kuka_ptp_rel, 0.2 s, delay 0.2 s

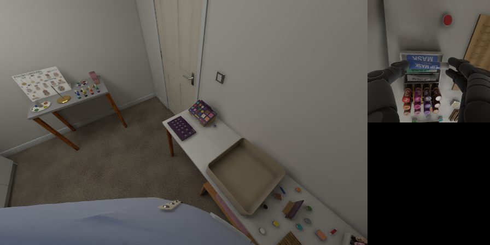R joints 62 95 -114 74 -46 15 -75, 248 -992 82, -10 5 -99, -86 51 11, 92, tips 0 -59 177, 15 56 178, -15 55 178. Torso joints 933. Base. Camera 125 12 965, 61 22 -76, 33 -95 -1

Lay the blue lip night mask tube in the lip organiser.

PTP_REL {A1 -0.64, A2 -0.81, A3 -0.67, A4 -0.58, A5 1.31, A6 0.43, A7 0.63}
GRIP(76.8)
